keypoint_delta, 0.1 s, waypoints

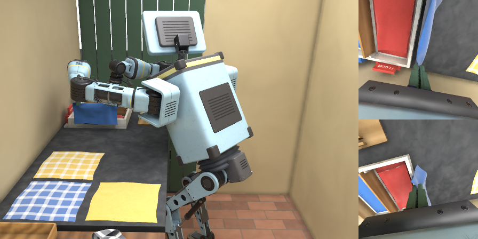R -349 609 1785, -15 99 -1, 1 0 -100, 2. L -536 608 1772, -14 99 1, 1 1 -100, 2. Base. Camera 1569, 1 36 93, 100 -3 0

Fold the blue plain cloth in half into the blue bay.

R497501504504501504504501495 L499502504500499494500499503 B530466499
